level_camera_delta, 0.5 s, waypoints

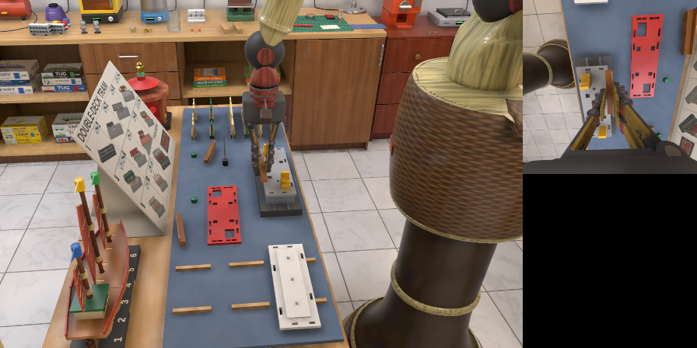R 9 600 935, 0 100 -1, -100 0 -9, 13. Base. Camera 711, 1 56 83, 100 -1 0

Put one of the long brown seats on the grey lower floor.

R516502556501499500487 B500500500
